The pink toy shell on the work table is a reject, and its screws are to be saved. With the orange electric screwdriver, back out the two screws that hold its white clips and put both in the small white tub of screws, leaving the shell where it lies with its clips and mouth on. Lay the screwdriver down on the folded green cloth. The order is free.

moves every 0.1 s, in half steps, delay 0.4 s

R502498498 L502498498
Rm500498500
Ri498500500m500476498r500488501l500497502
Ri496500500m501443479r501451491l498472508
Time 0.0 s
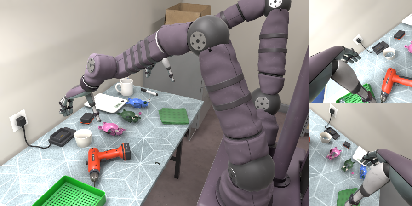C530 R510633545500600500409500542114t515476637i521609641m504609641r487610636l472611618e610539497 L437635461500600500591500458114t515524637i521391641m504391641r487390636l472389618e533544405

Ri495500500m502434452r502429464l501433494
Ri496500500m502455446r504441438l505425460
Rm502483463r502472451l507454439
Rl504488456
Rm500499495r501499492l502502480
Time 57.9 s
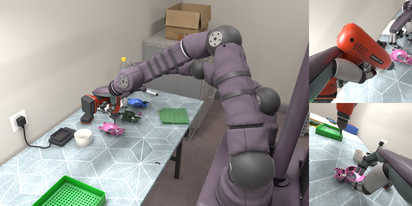C530 R456690541487591462423467445022t515524640i524560640m507560641r491532570l478532563e559619540 L449649489473596500571520433000t553459630i520461633m505475573r491478568l481480576e552556435

R496524488
R497516490
hold
hold
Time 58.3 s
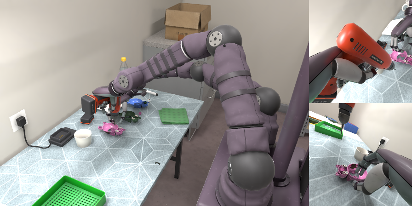C530 R456696540487591462423467446022t515524640i524560640m507560641r491532570l478532563e558622540 L449649489473596500571520433000t553459630i520461633m505475573r491478568l481480576e552556435

hold
hold
Rt500506500i500496501m500495500
hold
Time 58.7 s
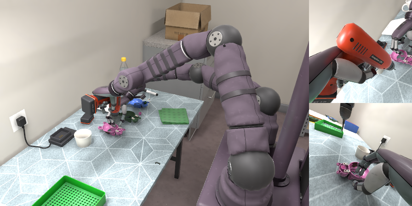C530 R455699539487591462423467446022t515524640i524560640m507560641r491532570l478532563e557624539 L449649489473596500571520433000t553459630i520461633m505475573r491478568l481480576e552556435

Rt500506500i500495500m500495500
Rt500505500i500494500m500495500
Rt500505500i500494500m500495500
Rt500505500i500494500m500495500
Rt500505500i500494500m500494500
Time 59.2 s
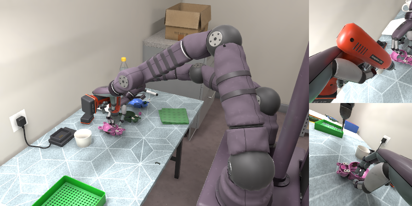C530 R455699539487591462423467446013t515529640i524557641m507556641r491532570l478532563e557624539 L449649489473596500571520433000t553459630i520461633m505475573r491478568l481480576e552556435

Rt500505498i499497498m500497498
Rt501514495i498494497m499494496r500500497l500500497
Rt502524490i497490494m499490493r500500496
Rt502526489i497489494m499488493l500500497
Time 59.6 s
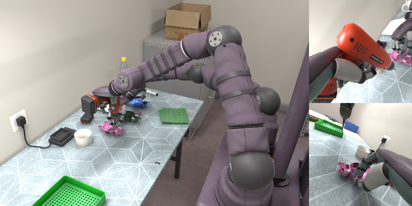C530 R455699539487591462423466446003t515533640i524550641m507551641r491532570l478532563e557624539 L449649489473596500571520433000t553459630i520461633m505475573r491478568l481480576e552556435

Ri497488494m499487493r500501496l500501497
Rl500501497
Rt503524491r500501497l500501497
Rr500501497l500501497
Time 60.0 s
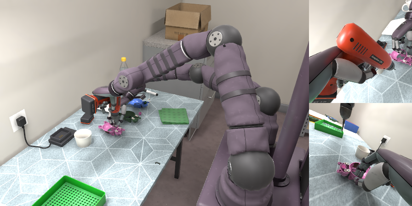C530 R455699539487591462423467446000t515535639i523549640m507550640r491532567l478532560e557624539 L449649489473596500571520433000t553459630i520461633m505475573r491478568l481480576e552556435

hold
Ri498489495r500501497l500501497
hold
Rr500501497l500501498
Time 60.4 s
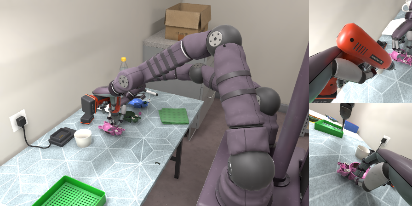C530 R455699539487591462423466446000t515536639i523549640m506550640r491534563l478533557e557624539 L449649489473596500571520433000t553459630i520461633m505475573r491478568l481480576e552556435

hold
hold
Rt502525490r500501499l499501499 Lt514494492i499510492m502496496r503496496
Lm503496496r504496496
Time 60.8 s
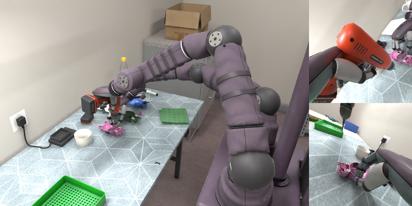C530 R455699539487591462423466446000t515535639i524549640m506550640r491535560l478534553e557624539 L449649489473596500571520433000t553459630i520461633m505475573r491478568l481480576e552556435

Li499508493m503496496r504496496
Lt514493492i500504495
Li500502495m499496496r499497496
Lt514493492i500502496m496496497r496497497
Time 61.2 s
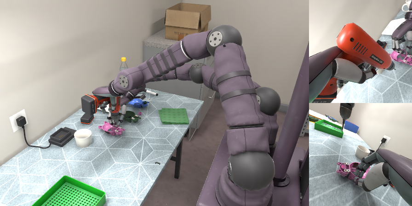C530 R455699539487591462423466446000t515535639i524549640m507550640r491536558l477535552e557624539 L449649489473596500571520433000t553459630i519467628m506475573r493478567l481480576e552556435

Li500501495r495497497
hold
hold
L501500506
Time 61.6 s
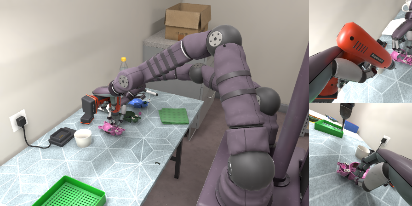C530 R455699539487591462423466446000t515535639i524549640m507550640r491536558l477536552e557624539 L449649489473596500571520433000t555459629i519473620m508475573r494478567l482480576e552556435

L501510520
L499526542
L498538563
L498552577
L496558579500500502500
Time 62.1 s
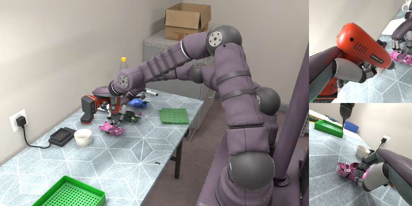C530 R455699539487591462423466446000t515535639i524549640m507550640r491536558l477536552e557624539 L449649489473596500571520433000t554459629i519474616m505475573r491478568l481480577e552556435

L497558567
L499552551
L500540530
L502530514
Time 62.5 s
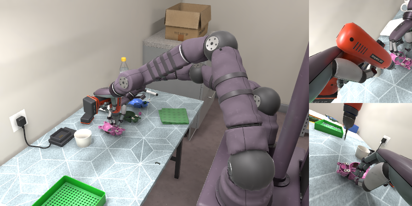C530 R455699539487591462423466446000t515535639i524549640m507550640r491536558l477536552e557624539 L448655497473596500571520433000t554459629i519474616m505475573r491478568l481480577e552563442

L503518504
L502510500
hold
hold
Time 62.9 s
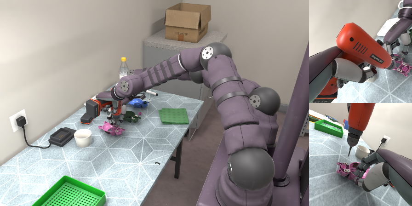C530 R455699539487591462423466446000t515535639i524549640m507550640r491536558l477536552e558624539 L447664507473596499571520433000t554459629i519474616m505475573r491478568l481480577e551573450

hold
L502494498
hold
hold
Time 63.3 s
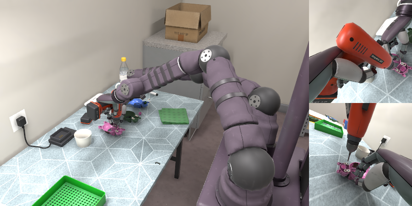C530 R455699539487591462423466446000t515535639i524549640m507550640r491536558l477536552e558624539 L447668508472596500571520433000t554459629i519474616m505475573r491478568l481480577e551575452

Li499505492m501497496r501496496
Li498509489r502496496
Li499508489r502496496
Lt515493491i499504491m499497496
Li500502493m498497496r499497496
Li499502492m497496496r497497497
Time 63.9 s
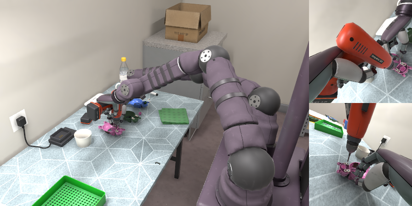C530 R455699539487591462423466446000t515535639i524549640m507550640r491536558l477536552e557624539 L447668508472596500571521433000t555459629i518476612m506475573r492478568l481480577e551576452

Li499502492m496496497r496497497
hold
hold
hold
Lt513493492i501499495m503496497r501496496
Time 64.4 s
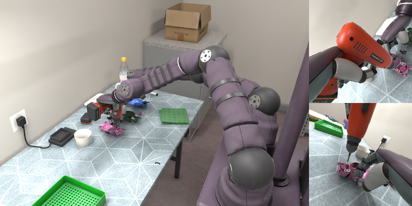C530 R455699539487591462423466446000t515535639i524549640m507550640r491536558l477536552e557624539 L447668508472596500571521433000t555459629i517482600m506475573r493478568l482480577e551576452

Lt515492491m504496497r502496496
Lt516492490m504496497r503496496
Lt517492489
Li500500498m500496497r499496497
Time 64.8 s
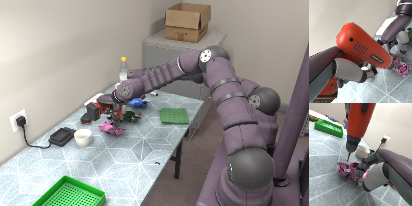C530 R455699539487591462423466446000t515535639i524549640m507550640r491536558l477536552e557624539 L447668508472596500571521433000t555459629i516482596m504475573r491478568l481480577e551576452

Lt517492489m497496497r496497497
Lt517492489m496496497r495497497
hold
hold
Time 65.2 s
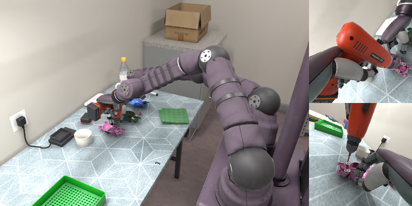C530 R455699539487591462423466446000t515535639i524549640m507550640r491536558l477536552e557624539 L447668508472596500571521433000t557458628i518480593m508475573r495478568l482480577e551576452

Lt515493491i500500494m500496497r501496496
Lm501496496
Lr502496496
Lt515492490
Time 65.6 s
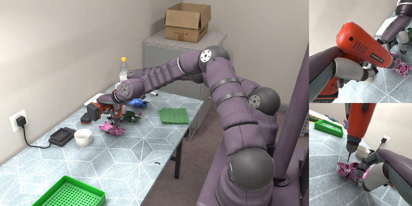C530 R455699539487591462423466446000t515535639i524549640m507550640r491536558l477536552e557624539 L447668508472596500571521433000t557458628i518480592m505475573r492479568l481480578e551576452

Li500501499m499496497r499496497
Lm498496497r498497497
hold
hold
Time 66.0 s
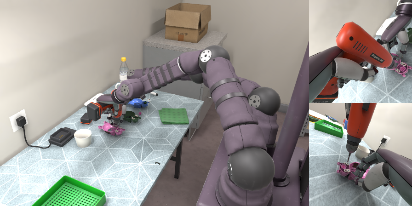C530 R455699539487591462423466446000t515535639i524549640m507550640r491536558l477536552e557624539 L447668508472596500571521433000t557458628i518479588m506475573r493478568l481480577e551576452

hold
hold
hold
Li500498498m500496497
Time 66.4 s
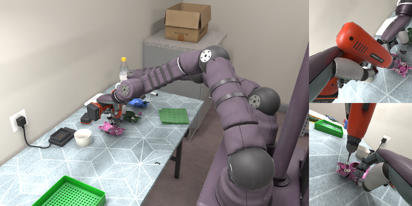C530 R455699539487591462423466446000t515535639i524549640m507550640r491536558l477536552e557624539 L447668508472596500571521433000t557458628i518479588m506475573r493479568l482480577e551576452

Li499499494
Lr498496497
hold
Li500501498m499496497
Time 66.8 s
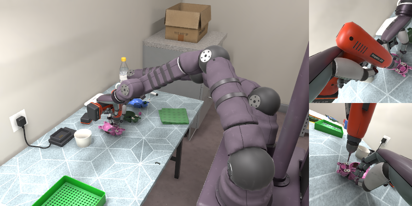C530 R455699539487591462423466446000t515535639i524549640m507550640r491536558l477536552e557624539 L447668508472596500571521433000t556458628i518479588m506475573r493479568l482480577e551576452

Li500501499
Lm498496497
hold
hold
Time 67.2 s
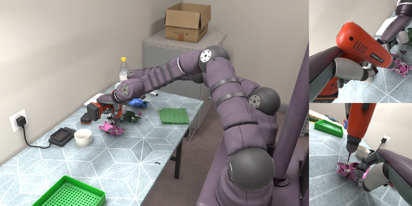C530 R455699539487591462423466446000t515535639i524549640m507550640r491536558l477536552e557624539 L447668508472596500571521433000t557458628i517478585m506475573r492478568l481480577e551576452

hold
hold
hold
hold
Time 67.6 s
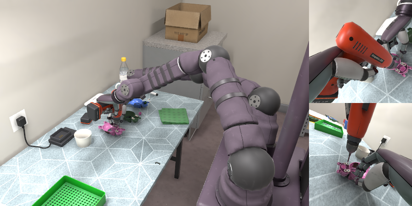C530 R455699539487591462423466446000t515535639i524549640m507550640r491536558l477536552e557624539 L447668508472596500571521433000t556458628i517478585m505475573r492478568l481480577e551576452

hold
hold
hold
hold
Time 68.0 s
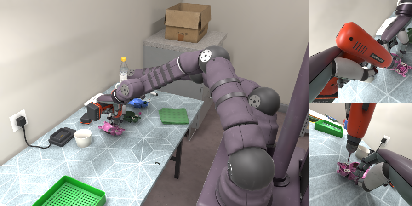C530 R455699539487591462423466446000t515535639i524549640m507550640r491536558l477536552e557624539 L447668508472596500571521433000t556458628i517478585m505475573r492478568l481480578e551576452

Ri497490496
hold
hold
hold
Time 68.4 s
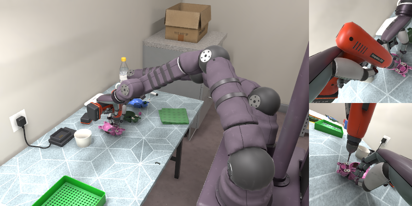C530 R455699539487591462423466446000t515535639i524549640m507550640r491536558l477536552e557624539 L447668508472596500571521433000t556458628i517478585m505475573r492478568l481480578e551576452

hold
hold
hold
hold
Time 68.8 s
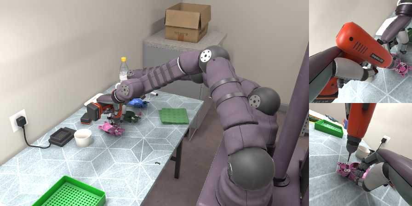C530 R455699539487591462423466446000t515536639i523549640m506550640r491536558l477536552e557624539 L447668508472596500571521433000t556458628i517478585m505475573r492478568l481480578e551576452

hold
hold
hold
hold
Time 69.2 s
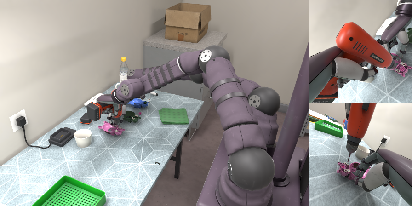C530 R455699539487591462423466446000t515536639i523549640m506550640r491536558l477536552e557624539 L447668508472596500571521433000t556458628i517478585m505475573r492478568l481480578e551576452

hold
hold
hold
hold
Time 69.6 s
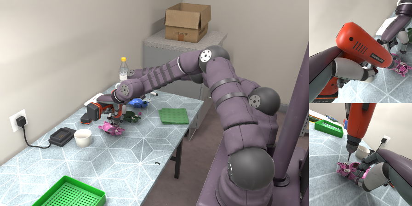C530 R455699539487591462423466446000t515536639i523549640m506550640r491536558l477536552e557624539 L447668508472596500571521433000t556458628i517478585m505475573r492478568l481480578e551576452

hold
hold
hold
hold
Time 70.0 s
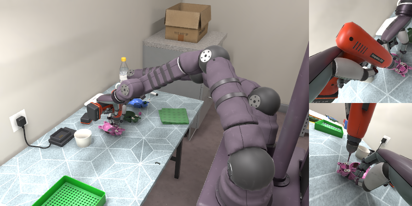C530 R455699539487591462423466446000t515536639i523549640m506550640r491536558l477536552e557624539 L447668508472596500571521433000t556458628i517478585m505475573r492478568l481480578e551576452

hold
hold
hold
hold
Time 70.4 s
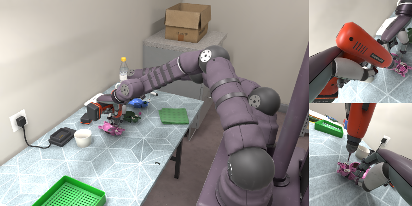C530 R455699539487591462423466446000t515536639i523549640m506550640r491536558l477536552e557624539 L447668508472596500571521433000t556458628i517478585m505475573r492478568l481480578e551576452

hold
hold
hold
hold
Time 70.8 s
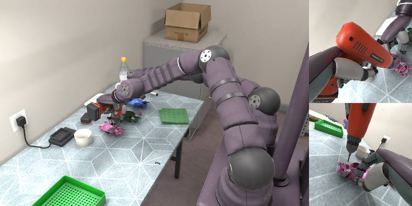C530 R455699539487591462423466446000t515536639i523549640m506550640r491536558l477536552e557624539 L447668508472596500571521433000t556458628i517478585m505475573r492478568l481480578e551576452

hold
hold
hold
hold
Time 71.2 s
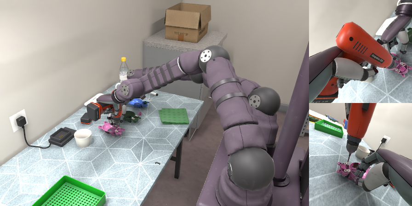C530 R455699539487591462423466446000t515536639i523549640m506550640r491536558l477536552e557624539 L447668508472596500571521433000t556458628i517478585m505475573r492478568l481480578e551576452

hold
hold
hold
hold
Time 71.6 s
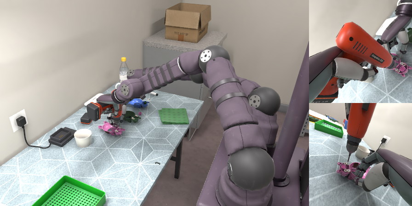C530 R455699539487591462423466446000t515536639i523549640m506550640r491536558l477536552e557624539 L447668508472596500571521433000t556458628i517478585m505475573r492478568l481480578e551576452

hold
hold
hold
hold
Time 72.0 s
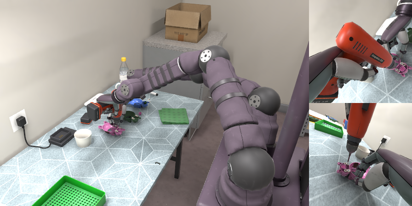C530 R455699539487591462423466446000t515536639i523549640m506550640r491536558l477536552e557624539 L447668508472596500571521433000t556458628i517478585m505475573r492478568l481480578e551576452

hold
hold
hold
hold
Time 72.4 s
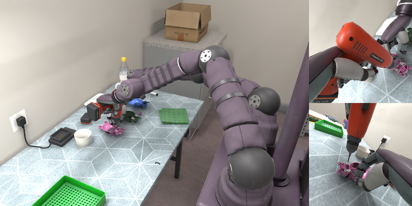C530 R455699539487591462423466446000t515536639i523549640m506550640r491536558l477536552e557624539 L447668508472596500571521433000t556458628i517478585m505475573r492478568l481480578e551576452

hold
hold
hold
L499494496
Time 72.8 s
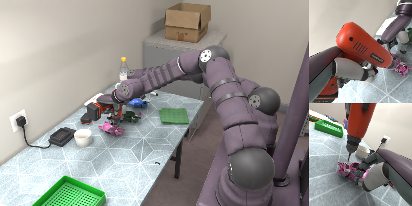C530 R455699539487591462423466446000t515536639i523549640m506550640r491536558l477536552e557624539 L447668508472596500571521433000t556458628i517478585m505475573r492478568l481480578e551576452

L497494496
L495494495
hold
L497492496
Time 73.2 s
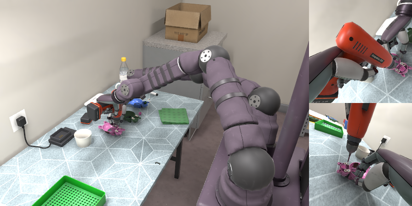C530 R455699539487591462423466446000t515536639i523549640m506550640r491536558l477536552e557624539 L447668508472596500571521433000t556458628i517478585m505475573r492478568l481480578e551576452

hold
hold
hold
hold
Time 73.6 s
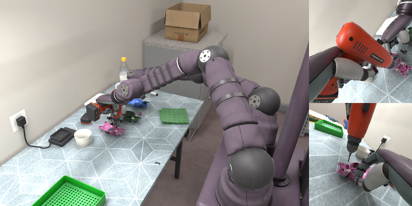C530 R455699539487591462423466446000t515536639i523549640m506550640r491536558l477536552e557624539 L447668507472596500571520433000t556458628i517478585m505475573r492478568l481480578e550576452

hold
hold
hold
hold
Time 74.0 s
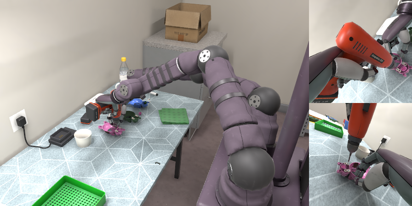C530 R455699539487591462423466446000t515536639i523549640m506550640r491536558l477536552e557624539 L446668507472596500571521433000t556458628i517478585m505475573r492478568l481480578e550576452

hold
hold
hold
hold
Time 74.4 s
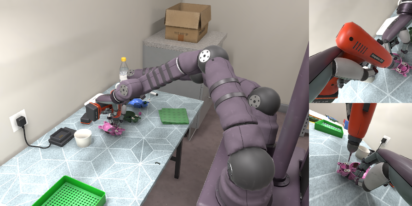C530 R455699539487591462423466446000t515536639i523549640m506550640r491536558l477536552e557624539 L446668507472596500571521433000t556458628i517478585m505475573r492478568l481480578e550576452

Rt501524490
hold
hold
hold
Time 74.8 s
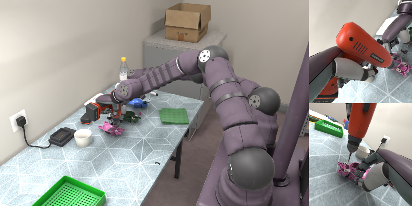C530 R455699539487591462423466446000t515536639i523549640m506550640r491536558l477536552e557624539 L446668507472596500571521433000t556458628i517478585m505475573r492478568l481480578e550576452

hold
hold
hold
hold
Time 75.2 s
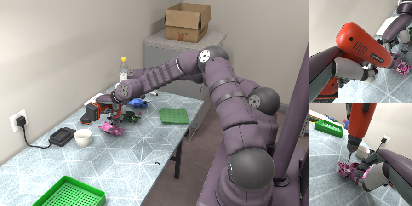C530 R455699539487591462423466446000t515535639i523549640m506550640r491536558l477536552e557624539 L446668507472596500571521433000t556458628i517478585m505475573r492478568l481480578e550576452

hold
hold
hold
L501496496
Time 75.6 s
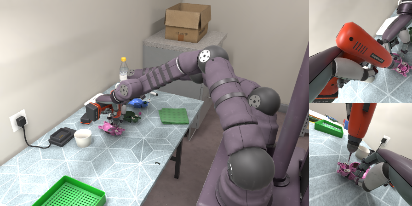C530 R455699539487591462423466446000t515535639i523549640m506550640r491536558l477536552e557624539 L446668507472596500571521433000t556458628i517478585m505475573r492478568l481480578e550576452

L501498496
L501500496
hold
L502498498
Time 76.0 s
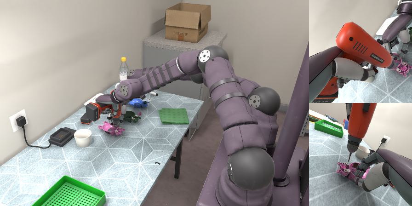C530 R455699539487591462423466446000t515535639i523549640m506550640r491536558l477536552e557624539 L446668507472596500571521433000t556458628i517478585m505475573r492478568l481480578e550576452

hold
hold
hold
hold
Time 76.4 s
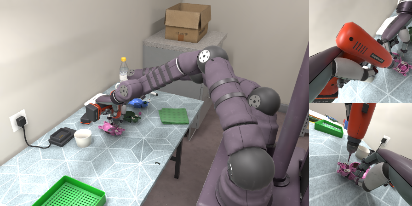C530 R455699539487591462423466446000t515535639i523549640m506550640r491536558l477536552e557624539 L446669507472596500571520433000t556458628i517478585m505475573r492478568l481480578e550576452

hold
hold
hold
hold
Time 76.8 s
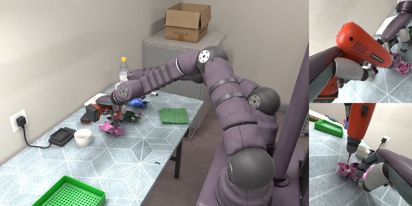C530 R455699539487591462423466446000t515535639i523549640m506550640r491536558l477536552e557624539 L446669507472596500571520433000t556458628i517478585m505475573r492478568l481480578e550576452

hold
hold
hold
hold
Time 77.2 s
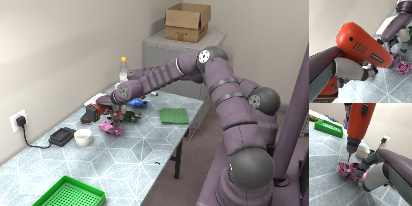C530 R455699539487591462423466446000t515535639i523549640m506550640r491536558l477536552e557624539 L446669507472596500571521433000t556458628i517478585m505475573r492478568l481480578e550576452

hold
hold
hold
hold
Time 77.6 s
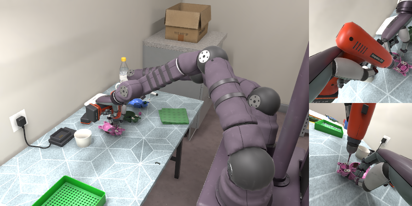C530 R455699539487591462423466446000t515535639i523549640m506550640r491536558l477536552e557624539 L446669507472596500571521433000t556458628i517478585m505475573r492478568l481480578e550576452

hold
hold
hold
hold
